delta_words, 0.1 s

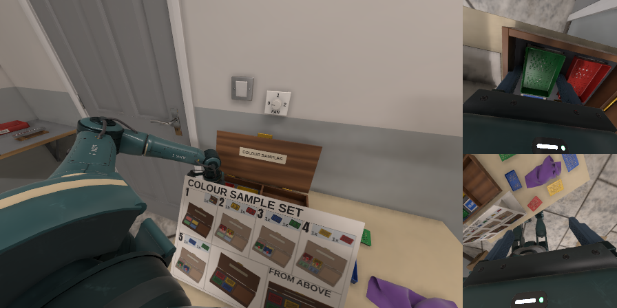R 370 95 39, 0 100 0, 77 0 -64, 110. L -69 517 436, 1 100 0, 34 -1 94, 71. Base. Head 40 33. Camera 548, 0 55 84, 100 0 0

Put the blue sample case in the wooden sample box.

L up 11 tipaway 0 open 7 B500500500 E499500
